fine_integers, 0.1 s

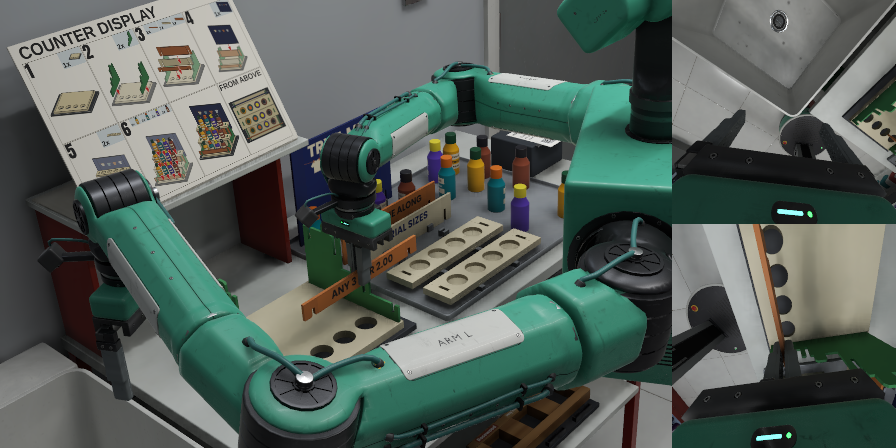R 498 -111 123, -1 0 -100, 91 -42 -1, 4. L 617 344 259, 0 0 -100, 0 -100 0, 110. Base. Camera 35 1181 939, 32 -83 -46, -94 -32 -8
49809,-11053,12306,-26461,-16903,141,382,61716,34405,25935,-31405,-4,25,11000,0,0,0

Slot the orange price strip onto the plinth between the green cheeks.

50192,-5788,11022,-26433,-16910,51,0,61713,34448,25883,-31406,-1,30,11000,3,1,-1
